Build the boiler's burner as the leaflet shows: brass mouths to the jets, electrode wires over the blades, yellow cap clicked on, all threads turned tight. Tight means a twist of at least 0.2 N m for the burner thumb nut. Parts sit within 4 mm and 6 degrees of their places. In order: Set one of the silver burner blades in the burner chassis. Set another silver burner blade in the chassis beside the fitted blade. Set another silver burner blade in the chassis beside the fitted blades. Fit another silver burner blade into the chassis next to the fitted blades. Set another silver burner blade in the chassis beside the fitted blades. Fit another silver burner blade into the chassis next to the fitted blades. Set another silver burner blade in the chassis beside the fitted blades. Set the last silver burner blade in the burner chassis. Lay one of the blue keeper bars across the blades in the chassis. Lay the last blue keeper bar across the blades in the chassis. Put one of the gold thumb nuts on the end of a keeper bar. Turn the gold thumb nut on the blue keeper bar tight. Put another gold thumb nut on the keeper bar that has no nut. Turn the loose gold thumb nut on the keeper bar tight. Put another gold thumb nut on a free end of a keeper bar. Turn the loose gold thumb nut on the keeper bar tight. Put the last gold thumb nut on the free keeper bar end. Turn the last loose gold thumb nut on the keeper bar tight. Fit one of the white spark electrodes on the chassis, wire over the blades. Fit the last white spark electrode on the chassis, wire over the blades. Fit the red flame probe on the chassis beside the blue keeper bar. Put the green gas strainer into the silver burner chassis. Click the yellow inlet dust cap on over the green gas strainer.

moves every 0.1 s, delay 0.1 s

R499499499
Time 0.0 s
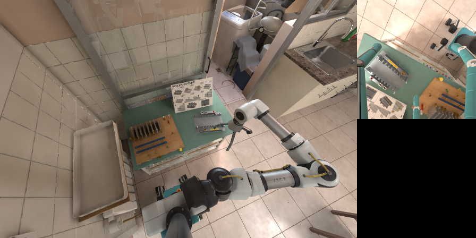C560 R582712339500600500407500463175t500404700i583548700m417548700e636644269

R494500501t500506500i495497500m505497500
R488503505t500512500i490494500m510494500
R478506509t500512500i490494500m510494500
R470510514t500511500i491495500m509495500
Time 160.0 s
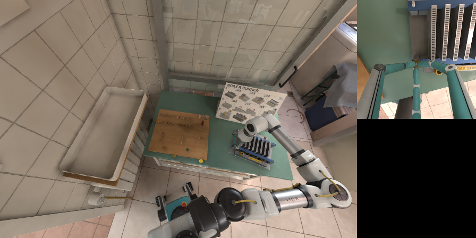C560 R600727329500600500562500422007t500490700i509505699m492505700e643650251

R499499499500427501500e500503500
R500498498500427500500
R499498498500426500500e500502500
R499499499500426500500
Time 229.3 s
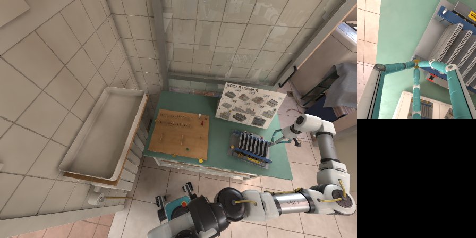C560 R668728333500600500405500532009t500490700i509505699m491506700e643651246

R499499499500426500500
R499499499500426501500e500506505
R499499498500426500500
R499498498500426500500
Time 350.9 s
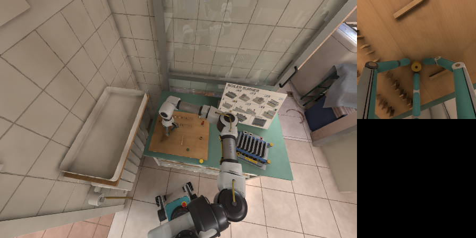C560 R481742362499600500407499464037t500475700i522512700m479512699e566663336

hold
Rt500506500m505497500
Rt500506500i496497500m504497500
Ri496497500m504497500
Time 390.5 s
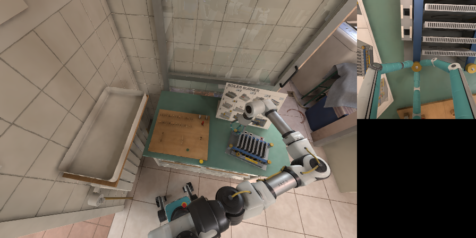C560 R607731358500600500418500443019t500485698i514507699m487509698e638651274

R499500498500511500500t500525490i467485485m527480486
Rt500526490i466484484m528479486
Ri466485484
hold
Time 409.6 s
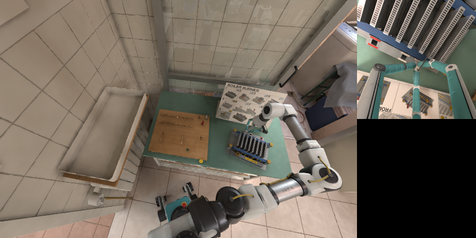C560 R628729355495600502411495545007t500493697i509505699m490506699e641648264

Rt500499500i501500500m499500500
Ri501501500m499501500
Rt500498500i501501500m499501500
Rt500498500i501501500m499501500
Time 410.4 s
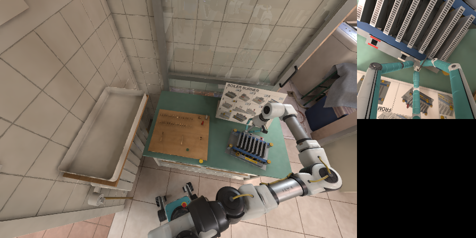C560 R628729355495600502411495545022t500484698i515509699m484509699e641648264

R499497499
R499488499
R498476500
R490462503500499500500
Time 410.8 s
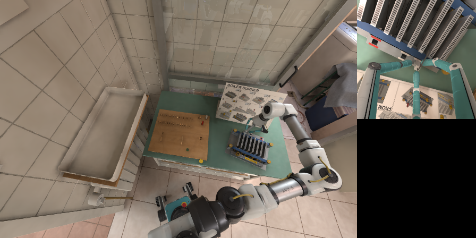C560 R627727355495600502411495544025t500482699i516509699m483509699e641648264

R479454509500498500500
R461461518500496499500
R446474526500495499500
R436487532500493498500
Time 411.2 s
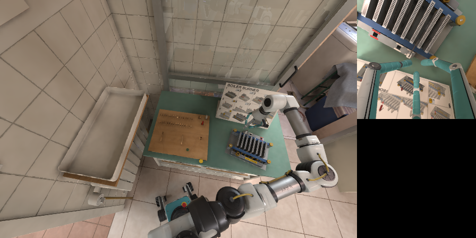C560 R619714360496600502409495542025t500482699i516509699m483509699e640649269

R433494534500492498500
R432497534499491498500
R432498533499491499500
R431499533500490499500
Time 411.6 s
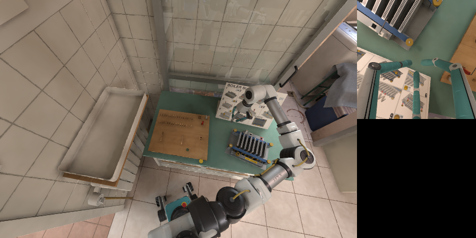C560 R597712371498600501406498533025t500482699i516509699m483509699e633654286

R431499533500491499500
R431500533500491498500e457509551
R433503533500492498500
R441514529500493499500
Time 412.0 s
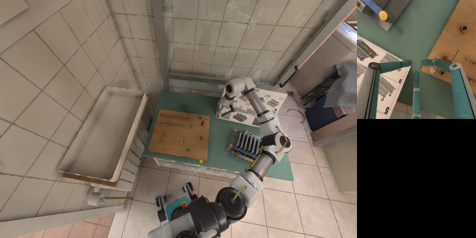C560 R574712383499600500403499522025t500482699i516509699m483510699e620659305

R451525523500495499500
R469533514
R484531506501499500500
R496521501
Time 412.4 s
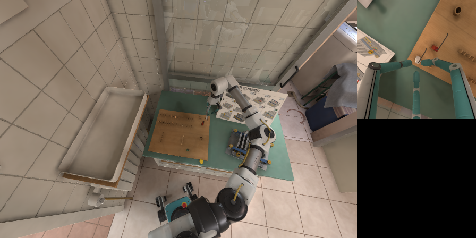C560 R559720390501600499401501517025t500482699i516509699m483510699e607662316

hold
hold
hold
hold
hold
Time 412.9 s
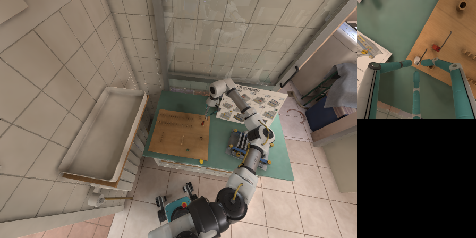C560 R558725391500600500401500517025t500482699i516509699m483510699e607664316

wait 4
R499504498
R499509497500499500500
R500513497
R500514498
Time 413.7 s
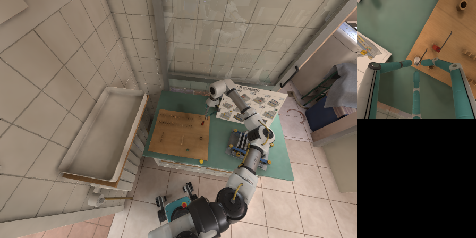C560 R558726391500600500401500517025t500482699i516509699m483510699e607665316

R500514499
R499513499
R499509499
hold
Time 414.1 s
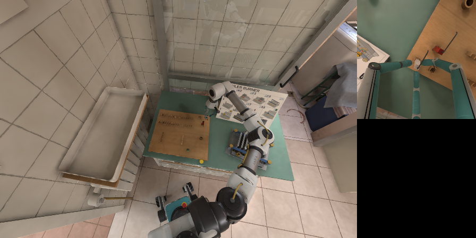C560 R558731390500600500401500516025t500482699i516509699m483510699e607666316

hold
hold
Rt500502500i498499500m502499500
Rt500507500i496498500m507496500
Rt500504500m508495500
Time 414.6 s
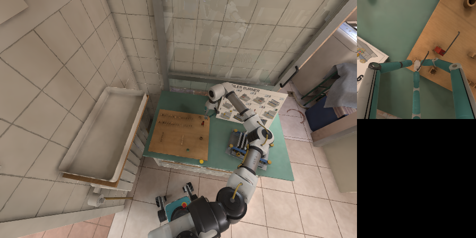C560 R558733390500600500401500516023t500483699i515509699m484509699e607667316

Rt500504500i496498500m504498500
Rt500504500i496497500m503498500
Rt500501500i497498499m503499499
Rt500506498i490495496m511494496
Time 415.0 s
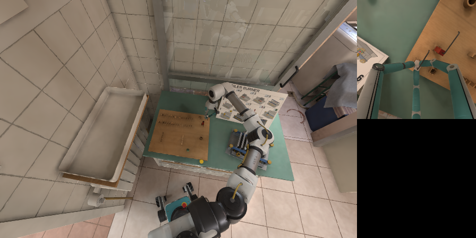C560 R558733390500600500401500516011t500489699i512506700m489505700e607667316

Rt500512495i482490492m519490492
R500498498t500516493i477487489m524487489
R500496498m524488489
R500494498
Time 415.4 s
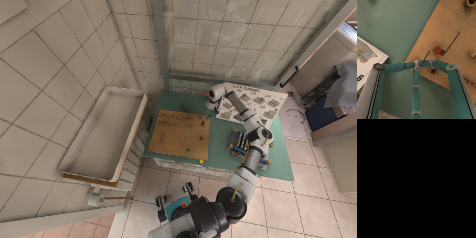C560 R558733390500600500401500516007t500492697i511505699m491504699e607667316

R499491499t500513495i477489490
R499488499
R499485499m524489489
R500482498
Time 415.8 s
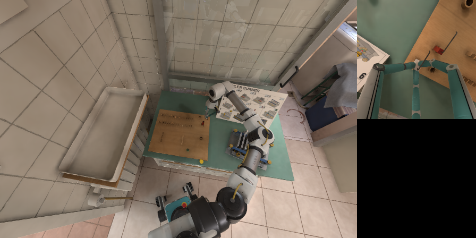C560 R558730390500600500401500516007t500492697i511505699m491504699e607666316

R499475498
R500466498
R501451498
R507440495
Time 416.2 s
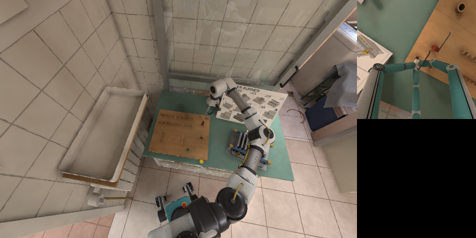C560 R559719390500600500401500516007t500492697i511505699m491504699e607662316

R524443486500502500500
R545456475500504500500
R563474467500506500500
R571487463500507500500
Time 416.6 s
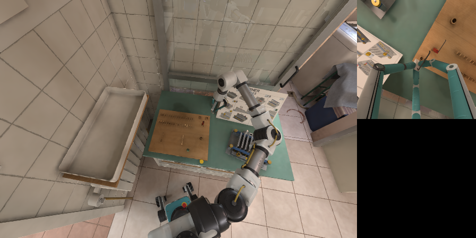C560 R569704385500600500402500519007t500492697i511505699m491504699e611658314

R572496461500508500500t500512495i476489489m525490488
R572498461499509500500
R572498461499509500500
R572498461499509500500
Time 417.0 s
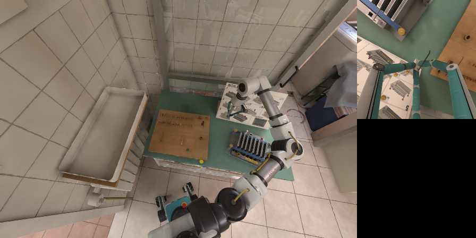C560 R596702371499600500404499530007t500492697i511505699m492504699e630655292

R572498462500509499500
R571499462500508499500
R571502462500508499500e520490448
R568510463499507500500e515492454
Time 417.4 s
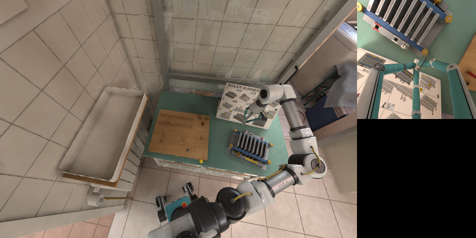C560 R618703360500600500407500538007t500492697i511505699m492504699e637651277

R555528470500505500500e511494462
R537545479500503500500e507497472
R519549489t500511496i475490489m525490488
R507541494
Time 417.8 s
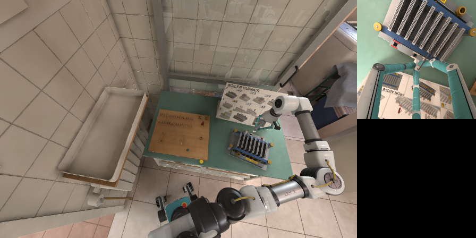C560 R636713351500600500410500543007t500492697i511505699m492504699e641648262

R501525498
hold
hold
hold
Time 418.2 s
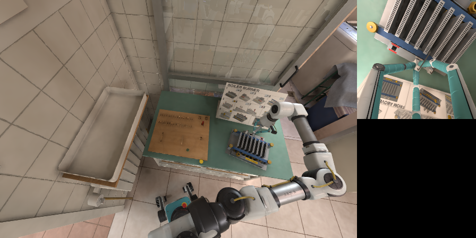C560 R637722350500600500410500543007t500492697i511505699m492504699e642648260

Rm526491488
hold
hold
R499498499
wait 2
R499500500500500503500
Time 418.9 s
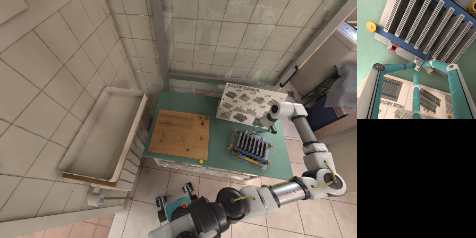C560 R637722350500600500410500543007t500492697i511505699m492504699e642648260

R500501501500500506500
R500502501501500506500
R500502500
R499503499t500510497i474490489m527491488
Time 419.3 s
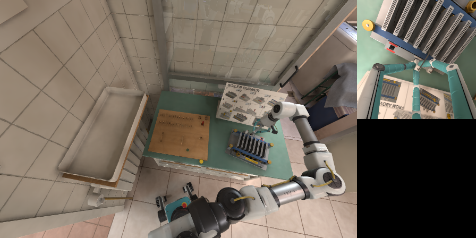C560 R637723351494600500410495543007t500492697i511505699m492504699e642649261

R499504498
hold
hold
R499499499
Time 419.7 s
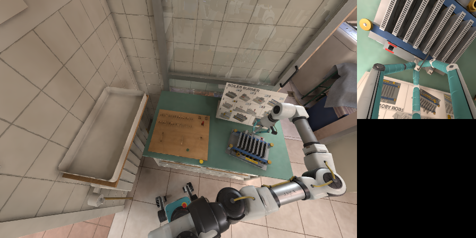C560 R637725351494600501410494543007t500492698i511505699m492504699e642648260

hold
hold
R499502499
R499505499
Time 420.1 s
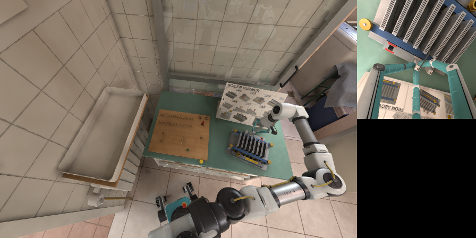C560 R637725351494600501410494543007t500492698i511505699m492504699e642648260

R499508499
R499508499
hold
Rt500510497i473491488m527491487
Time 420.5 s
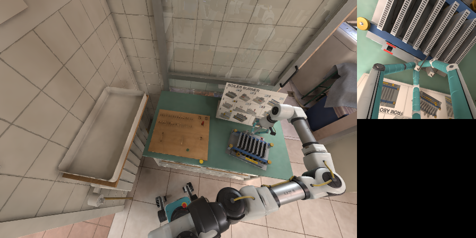C560 R637728351494600501410494543007t500492698i511505699m492504699e642649260

hold
R499499498
hold
Rt500507497i480493491m521494491
Rt500502499i493498497m507498497
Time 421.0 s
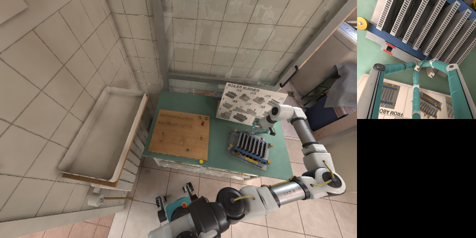C560 R636728351494600501410494543007t500492698i511505699m491504699e642649260

Rt500499500i501500500m499500500
Rt500499500i501501500m499500500
Rt500498500i501501500m499501500
Rt500498500i501501500m499501500
Rt500495500i504503500m495504500
Rt500494501m495504500
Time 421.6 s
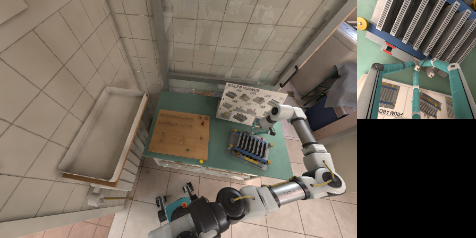C560 R636728351494600501410494543013t500489698i513507699m489505699e642649260

Rt500494501
hold
R500497499t500498501i500500501
R500488499
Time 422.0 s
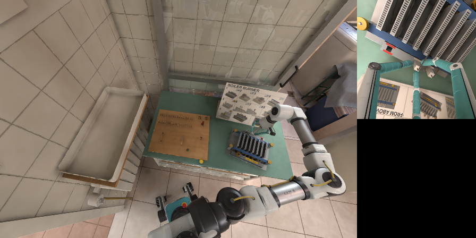C560 R636728351494600501410494543024t500482699i517509699m484509699e642649260

R498476500
R490461502
R478453505500499500500
R459460510500497500500
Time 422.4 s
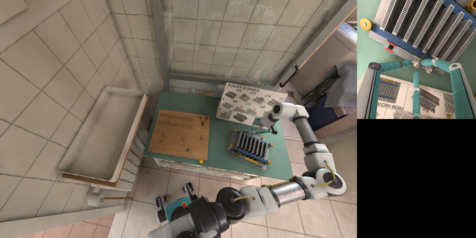C560 R636722351494600501410494543025t500481700i517509700m484509699e642648260

R442473516500496499500
R431487519500494498500
R427494520500493498500
R426497520500493499500
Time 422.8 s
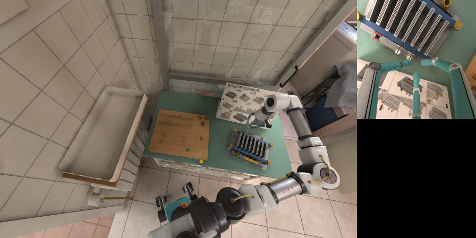C560 R619711356495600501408495540025t500481700i517509700m484509699e640649268

R426498520500492499500
R426499520500492499500
R426499520500492498500e474513550
R426498520500492498500e470510550
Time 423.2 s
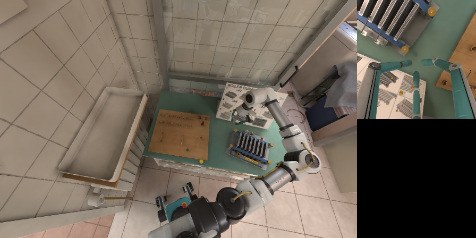C560 R594711364497600500405497531025t500481700i517509700m484509699e634654284

R426498520500492498500
R426500521500493499500
R428504520500494499500
R436514517501495499500
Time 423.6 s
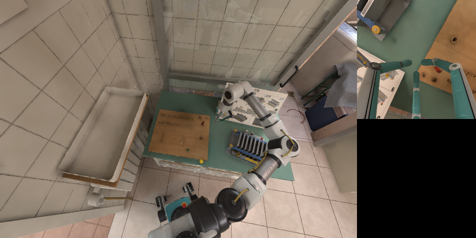C560 R569711371499600499402499522025t500481700i517509700m484509699e622657302

R447526514501496499500
R466533508
R483531503
R495520500
